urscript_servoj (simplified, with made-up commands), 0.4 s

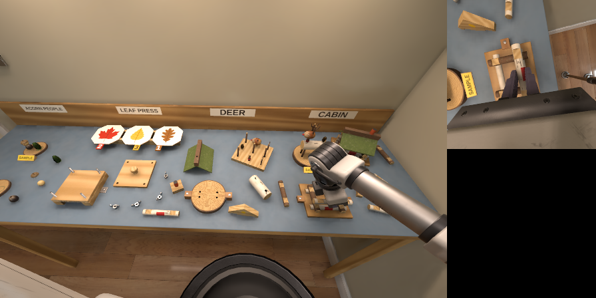R joints 83 96 -98 128 -113 93 121, 623 -221 57, 12 -42 -90, -97 -26 0, 16. Torso joints 668. Base. Camera 246 23 600, 66 20 -73, 29 -96 0
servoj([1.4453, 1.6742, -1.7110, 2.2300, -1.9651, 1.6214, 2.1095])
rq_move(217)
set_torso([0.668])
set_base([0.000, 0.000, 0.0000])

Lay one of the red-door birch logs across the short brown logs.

servoj([1.4460, 1.6657, -1.7279, 2.2322, -1.9824, 1.6146, 2.1145])
rq_move(233)
set_base([0.000, 0.000, -0.0002])
